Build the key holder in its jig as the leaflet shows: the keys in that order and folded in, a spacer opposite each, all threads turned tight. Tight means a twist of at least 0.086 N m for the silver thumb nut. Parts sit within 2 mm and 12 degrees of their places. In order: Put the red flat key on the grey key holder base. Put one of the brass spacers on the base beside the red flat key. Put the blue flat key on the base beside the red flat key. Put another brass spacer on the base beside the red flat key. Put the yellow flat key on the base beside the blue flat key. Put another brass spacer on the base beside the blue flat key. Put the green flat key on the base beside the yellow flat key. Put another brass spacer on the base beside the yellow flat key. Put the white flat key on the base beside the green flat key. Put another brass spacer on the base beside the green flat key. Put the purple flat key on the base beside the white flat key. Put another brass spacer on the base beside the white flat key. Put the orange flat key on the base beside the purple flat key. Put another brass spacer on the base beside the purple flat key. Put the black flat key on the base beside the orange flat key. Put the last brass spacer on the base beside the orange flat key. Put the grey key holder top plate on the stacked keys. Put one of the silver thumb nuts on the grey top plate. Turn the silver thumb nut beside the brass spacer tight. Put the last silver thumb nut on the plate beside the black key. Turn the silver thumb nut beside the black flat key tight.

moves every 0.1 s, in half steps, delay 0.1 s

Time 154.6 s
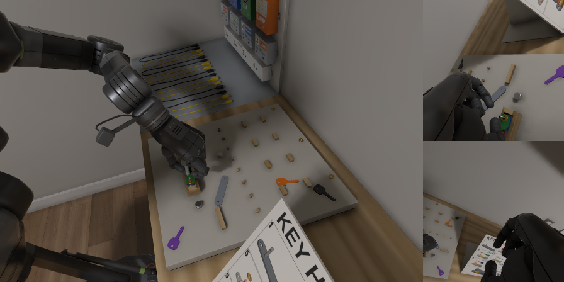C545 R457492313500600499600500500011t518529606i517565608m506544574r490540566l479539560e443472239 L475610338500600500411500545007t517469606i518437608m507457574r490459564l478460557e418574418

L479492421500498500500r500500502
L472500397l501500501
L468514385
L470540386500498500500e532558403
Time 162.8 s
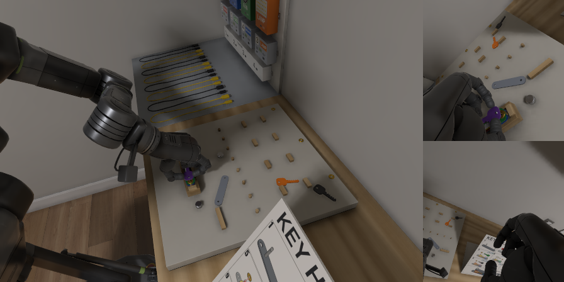C545 R457492313500600499600500500011t518529606i517565608m506544574r490540566l479539560e443472240 L475616340498600507403500478009t517470606i519437608m507455562r490457556l478458551e420591401

L499502496513500505500
L499502497
L498502499
L498502499
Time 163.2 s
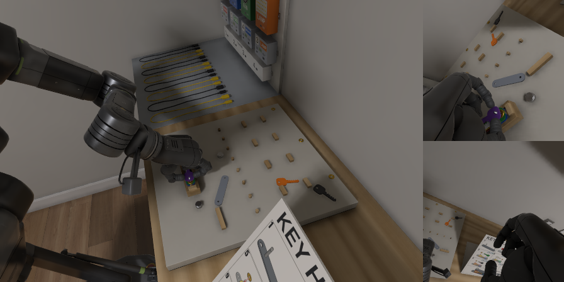C545 R457493312500600499600500500011t518529606i517565608m506544574r490540566l479539560e443472240 L475617340495599515403499478009t517470606i519437608m507455562r490457556l478458551e424591397

L498504499491500497500
L498504499483500494500
L497508501479500493500
L497510501481500493500
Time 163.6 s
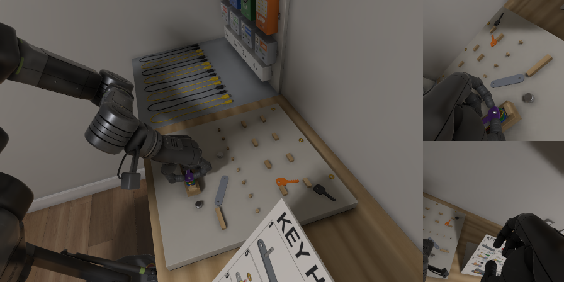C545 R457493312500600500600500500011t518529606i517565608m506544574r490540566l479539560e443473239 L475618340498600506403500478009t517470606i519437608m507455562r490457556l478458551e420591400

L497508501486500497500
hold
hold
L499498497
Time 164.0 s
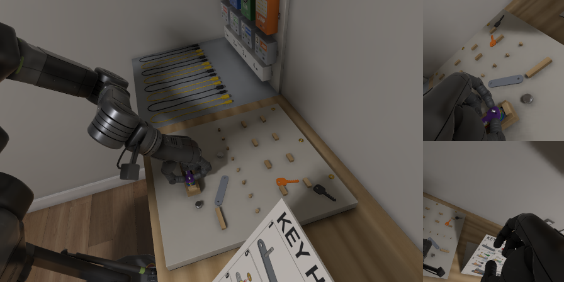C545 R457493312500600499600500500011t518529606i517565608m506544574r490540566l479539560e443472239 L475619340500600500403500478009t517470606i519437608m507455562r490457556l478458551e417591403

hold
hold
hold
hold
hold
